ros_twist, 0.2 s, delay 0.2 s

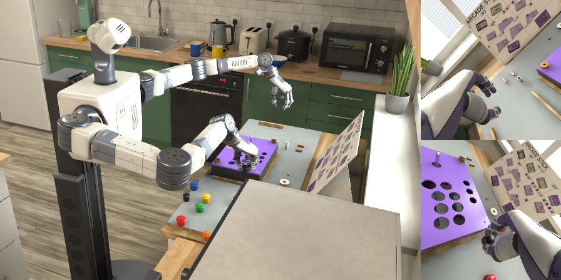R 531 132 113, 0 0 -100, 80 60 0, 15, tips 15 32 124, 23 63 126, 6 62 125, -10 41 58, -22 41 52. L 579 614 188, 0 0 -100, -97 26 0, 30, tips 16 -24 124, 24 -69 125, 6 -69 125, -10 -40 66, -22 -39 59. Camera 795 -1181 897, -26 85 -45, 95 30 2

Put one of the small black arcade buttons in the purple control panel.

right_twist: {linear: {x: 0.050, y: 0.201, z: 0.007}, angular: {x: -0.01, y: -0.02, z: 0.52}}
right_gripper: {position: 0.001}
right_thumb: {thumb_x: 0.000, thumb_y: 0.000, thumb_z: 0.000}
right_index: {index_x: 0.000, index_y: 0.000, index_z: 0.000}
right_middle: {middle_x: 0.000, middle_y: 0.000, middle_z: 0.000}
right_ring: {ring_x: 0.001, ring_y: 0.006, ring_z: -0.005}
right_little: {little_x: 0.000, little_y: 0.000, little_z: 0.000}
left_twist: {linear: {x: 0.000, y: 0.000, z: 0.000}, angular: {x: 0.00, y: 0.00, z: 0.00}}
left_gripper: {position: 0.030}
left_thumb: {thumb_x: 0.000, thumb_y: 0.000, thumb_z: 0.000}
left_index: {index_x: 0.000, index_y: 0.000, index_z: 0.000}
left_middle: {middle_x: 0.000, middle_y: 0.000, middle_z: 0.000}
left_ring: {ring_x: 0.000, ring_y: 0.000, ring_z: 0.000}
left_little: {little_x: 0.000, little_y: 0.000, little_z: 0.000}
